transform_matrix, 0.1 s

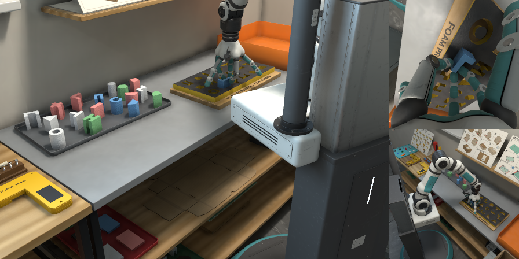R 519 -10 846, 2 -1 -100, 100 -4 2, 19, tips 0 -17 146, 110 -36 131, 10 14 147, -11 14 147, -110 -36 131. Base. Camera -677 764 1410, 78 -41 -48, -47 -88 -2
matrix: 0.040 0.999 0.017 0.519 0.999 -0.040 -0.009 -0.010 -0.008 0.018 -1.000 0.846; gripper: 0.019; thumb: 0.000 -0.017 0.146; index: 0.110 -0.036 0.131; middle: 0.010 0.014 0.147; ring: -0.011 0.014 0.147; little: -0.110 -0.036 0.131
base: 0.000 0.000 0.000

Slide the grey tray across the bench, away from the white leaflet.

matrix: 0.040 0.999 0.018 0.519 0.999 -0.040 -0.009 -0.008 -0.008 0.019 -1.000 0.860; gripper: 0.020; index: 0.112 -0.036 0.130; ring: -0.011 0.015 0.147; little: -0.112 -0.036 0.130
